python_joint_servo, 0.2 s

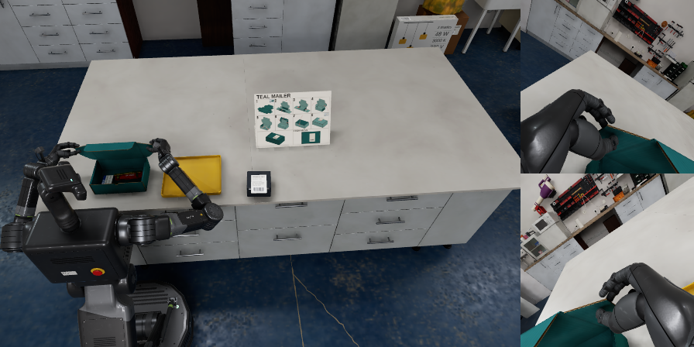R joints 41 45 -34 110 33 -42 104, 593 -154 195, 45 83 -34, 88 -48 0, 18, tips 15 30 124, 24 63 126, 7 63 125, -10 40 66, -22 39 59. L joints 30 31 -8 107 46 -53 73, 596 201 195, 43 -83 -34, -89 -46 1, 18, tips 15 -30 124, 24 -63 125, 6 -63 125, -10 -40 66, -21 -39 60. Torso joints 274. Base. Camera -705 -598 1466, 65 -5 -76, -8 -100 0
right.servo_j([0.715, 0.778, -0.591, 1.922, 0.572, -0.741, 1.814])
right.gripper.move(0.018)
right.move_thumb(0.015, 0.030, 0.124)
right.move_index(0.024, 0.063, 0.126)
right.move_middle(0.007, 0.063, 0.125)
right.move_ring(-0.010, 0.040, 0.066)
right.move_little(-0.022, 0.039, 0.059)
left.servo_j([0.531, 0.545, -0.139, 1.869, 0.797, -0.922, 1.280])
left.gripper.move(0.018)
left.move_thumb(0.015, -0.030, 0.124)
left.move_index(0.024, -0.063, 0.125)
left.move_middle(0.006, -0.063, 0.125)
left.move_ring(-0.010, -0.040, 0.066)
left.move_little(-0.021, -0.039, 0.060)
torso.move(0.274)
base.move(0.000, 0.000, 0.000)

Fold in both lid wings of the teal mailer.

right.servo_j([0.718, 0.747, -0.595, 1.926, 0.541, -0.763, 1.824])
right.gripper.move(0.009)
right.move_thumb(0.015, 0.035, 0.124)
right.move_index(0.024, 0.057, 0.126)
right.move_middle(0.007, 0.058, 0.125)
right.move_ring(-0.010, 0.040, 0.065)
right.move_little(-0.021, 0.039, 0.059)
left.servo_j([0.534, 0.526, -0.151, 1.882, 0.762, -0.932, 1.301])
left.gripper.move(0.011)
left.move_thumb(0.015, -0.034, 0.124)
left.move_index(0.024, -0.058, 0.125)
left.move_middle(0.006, -0.058, 0.125)
